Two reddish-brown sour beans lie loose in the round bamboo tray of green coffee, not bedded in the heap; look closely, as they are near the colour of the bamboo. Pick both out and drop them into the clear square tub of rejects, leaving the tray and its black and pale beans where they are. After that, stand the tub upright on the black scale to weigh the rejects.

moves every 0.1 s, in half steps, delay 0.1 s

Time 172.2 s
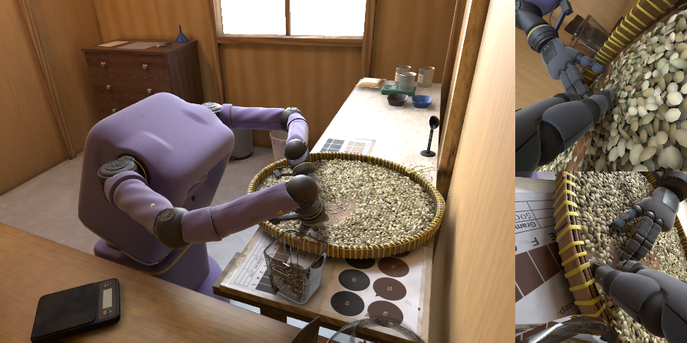C529 R524658434522593469522526594043t563574574i526632581m507632581e442629422 L526663479529593476495526596023t563425573i526387600m507387600e517632587

hold
hold
hold
hold
Rt501499500
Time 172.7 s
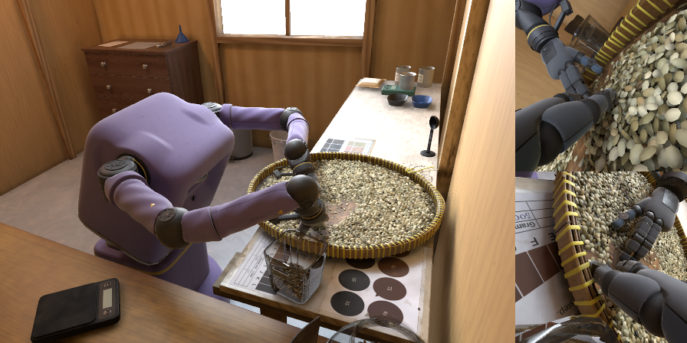C529 R524658435522593469522526594042t561575574i526632581m507632581e442629422 L526663479529593476495526596023t563425573i526387600m507387600e517632587

hold
Rt502499500
Rt502499500
hold
hold
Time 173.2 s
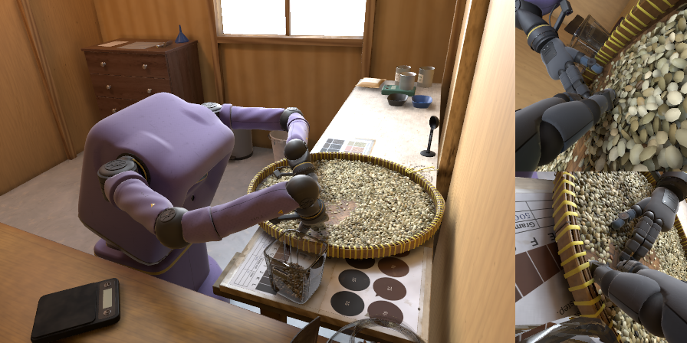C529 R524658435522593469522526594042t562575573i526632581m507632581e442629422 L526663479529593476495526596023t563425573i526387600m507387600e517632587

R498480498i500496505m500496505 L499476510
R500464498502500498500i500490512m500490512 L502454518
R505462509506504499500t500500501i500490512 L515448530502506500500
R510470519510508499500i500490510m500490510 L531458537506512501500
R516480528514508497500t499500500i500489509m500489509 L546470542510518501500
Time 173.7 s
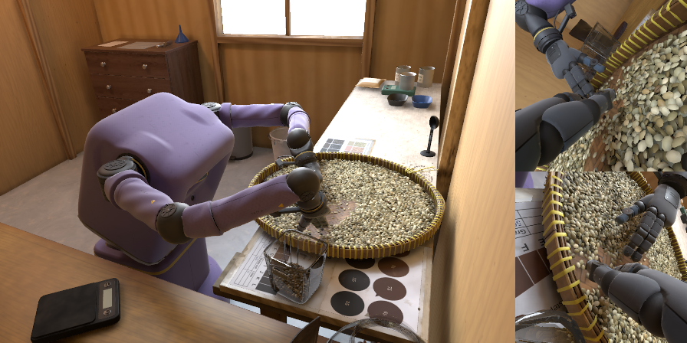C529 R525652435521594472524523594034t563574574i526624592m507624592e443626423 L528655484528593477499525597023t563425573i526387600m507387600e517628590

R515490532514508495500i500500499m500500499 L554484543512522501500
R515496536514510497500i500493505m500493505e511502511 L558488544512524501500
R515496536514510497500t497502499i500485509m500485509 L558490546514524499500
R515494534514510497500t496503499i500481512m500481512 L554488543514524499500
R515498534514510497500t495504498i500484508m500484508 L554492541514524501500
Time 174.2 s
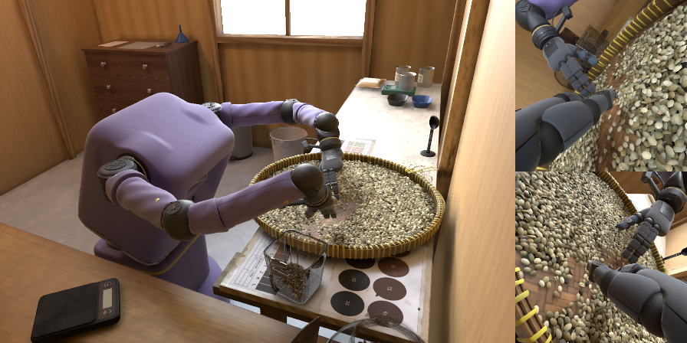C529 R530650444522596483533509594019t561575573i526610602m507610602e445626426 L544651496523596482519513597023t563425573i526387600m507387600e517626595

R513498535514510497500t502499501i500507496m500507496 L555498539514524499500
R513498535512510497500 L551504533512526497500
R513500535510510497500 L538512520510524497500
R511502535508510499500 L523524508510518497500
R509504533504510500500 L510528501509510495500
